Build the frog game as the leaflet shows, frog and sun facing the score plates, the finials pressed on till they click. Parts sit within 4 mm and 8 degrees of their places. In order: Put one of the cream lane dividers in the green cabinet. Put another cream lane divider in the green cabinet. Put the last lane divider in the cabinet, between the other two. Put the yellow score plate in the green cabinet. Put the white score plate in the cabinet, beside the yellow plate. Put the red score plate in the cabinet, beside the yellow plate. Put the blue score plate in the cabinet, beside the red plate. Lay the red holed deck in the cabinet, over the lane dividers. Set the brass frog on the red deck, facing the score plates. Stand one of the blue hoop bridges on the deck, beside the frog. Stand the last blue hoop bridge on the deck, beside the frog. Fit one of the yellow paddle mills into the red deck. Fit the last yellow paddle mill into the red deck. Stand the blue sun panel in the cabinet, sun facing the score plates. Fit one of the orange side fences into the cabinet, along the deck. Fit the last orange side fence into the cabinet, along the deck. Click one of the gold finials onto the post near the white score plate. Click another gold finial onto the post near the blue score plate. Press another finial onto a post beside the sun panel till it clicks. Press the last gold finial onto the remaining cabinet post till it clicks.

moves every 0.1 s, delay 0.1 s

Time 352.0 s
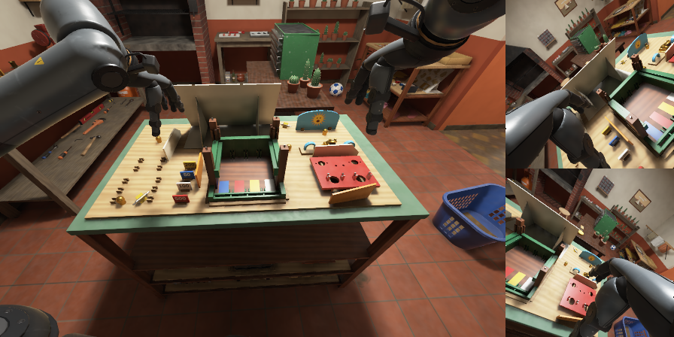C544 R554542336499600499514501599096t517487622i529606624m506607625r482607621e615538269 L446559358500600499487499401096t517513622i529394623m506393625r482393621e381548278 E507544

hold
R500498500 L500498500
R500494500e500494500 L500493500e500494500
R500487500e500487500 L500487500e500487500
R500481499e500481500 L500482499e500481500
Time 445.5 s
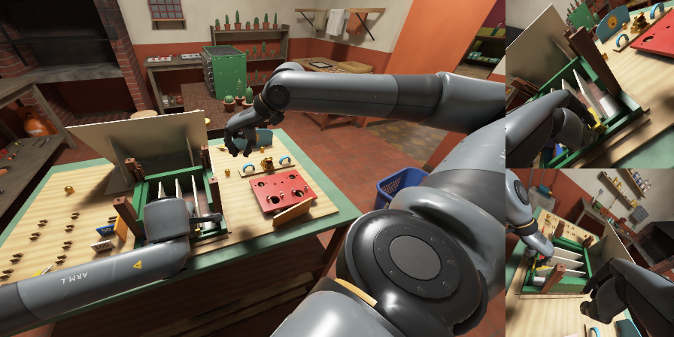C539 R492576362498600504404498528013t517532623i525562625m506562625r487541566e592526308 L456621327500600497532497405001t517463623i524445625m506445624r487458557e394559246 E461540

hold
hold
Lt501495498i500504498m500502499
Lt500499500i500500499m500500501
Lt500501500i500499500m500499500
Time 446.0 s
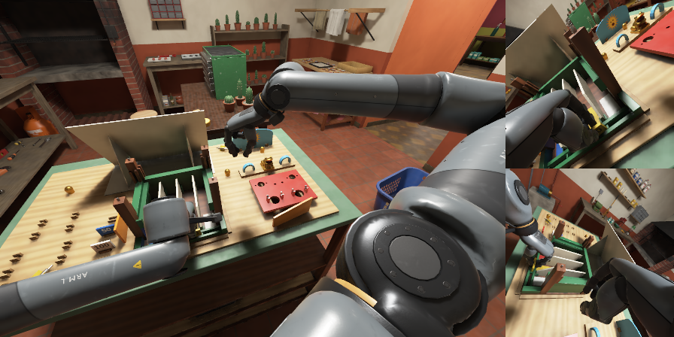C539 R492576362498600504404498528013t517532623i525562625m506562625r487541566e592526308 L456621327500600497532497405002t517464623i524445625m506445624r486457557e394558246 E461540

Lt500501500i500498500m500498500
Lt500502500i500498500m500498499
Lt500503500i500497500m500497500
Lt500504500i500496500m500496500
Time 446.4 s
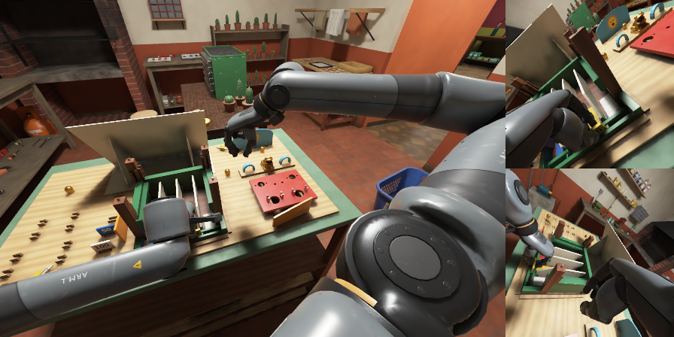C539 R492576362498600504404498528013t517532623i525562625m506562625r487541566e592526308 L456621327500600497532497405007t517466624i524443625m506443624r486457557e394558246 E461540

Lt500502500i500495500r500502504
Lr500502506
Li500498500m500499500r500502507
L500491499r500500506
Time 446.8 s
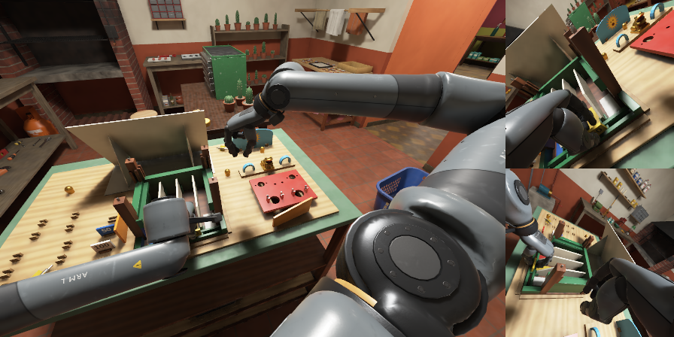C539 R492576362498600504404498528013t517532623i525562625m506562625r487541566e592526308 L456621327500600497532497405013t517469624i525438625m506439624r487459561e394558246 E461540

L499475498r500500504
L492471486t500504500i500496500m500495500e490482489
L480480466e478485469
L471491450r500500501e472491453
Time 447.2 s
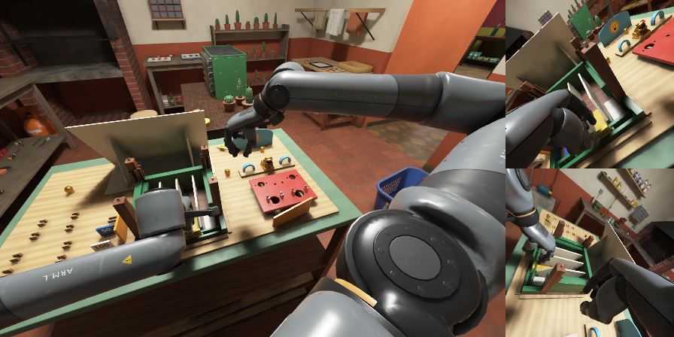C540 R492576362498600503404497528013t517532623i525562625m506562625r487541566e592526307 L453613322500600497532497405017t517470624i525436625m506436624r487460566e389553239 E461540

L466498444500501500500e472494443
L471500455e479494449
L481500474e489495466
L488501488e494497481
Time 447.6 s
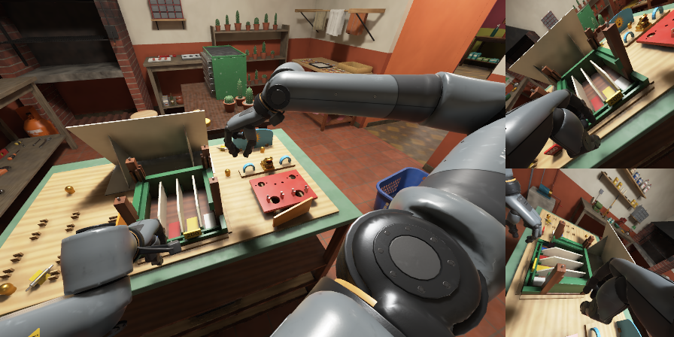C539 R492575362499600504404498528013t517532623i525562625m506562625r487541566e593526308 L441611303500600498531498405022t517472624i525434625m506434624r487460567e380550219 E461540

L490501493e497498485
L489501493e497496486
L488500492e497498485
L489500492e498511483
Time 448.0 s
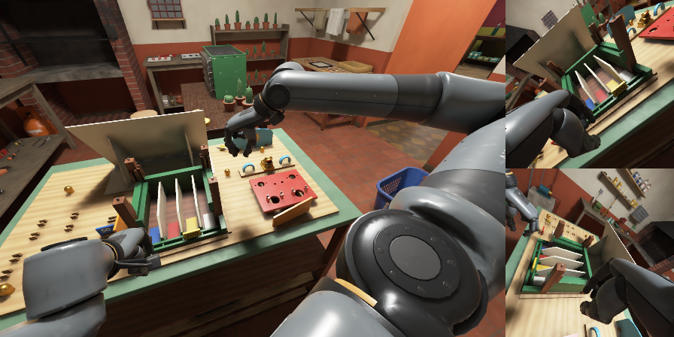C540 R492576362498600503404497528013t517532623i525562625m506562625r487541566e592526308 L436611299500600497531497405022t517472624i525434625m506434624r487460567e378549212 E461540

L491500493e499531482
L492500493501501501500e504555479
L480500496501500501500e509564473
L458500504e507535472
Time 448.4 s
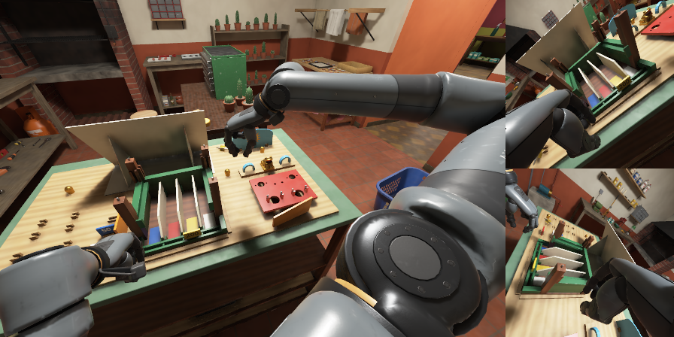C540 R492576362498600503404498528013t517532623i525562625m506562625r487541566e592526308 L432611296500600498530498405022t517472624i525434625m506434624r487460567e380569202 E461540

L445501516
L445500529
L450500538
L452499541501500500500
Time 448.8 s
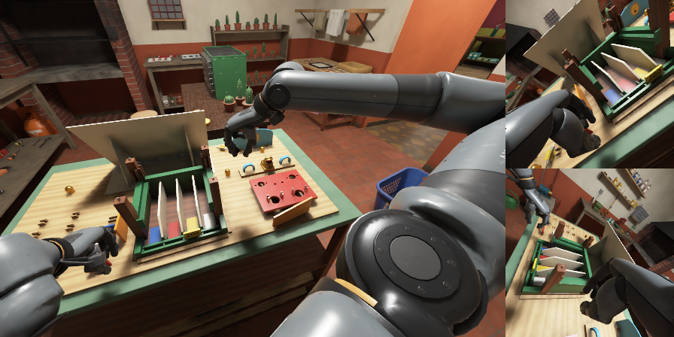C539 R492575362498600504404497528013t517532623i525562625m506562625r487541566e592526308 L413611303500600497531498405022t517472624i525434625m506434624r487460567e380570199 E461540

L457503537
L470512526
L483516514
L493510506
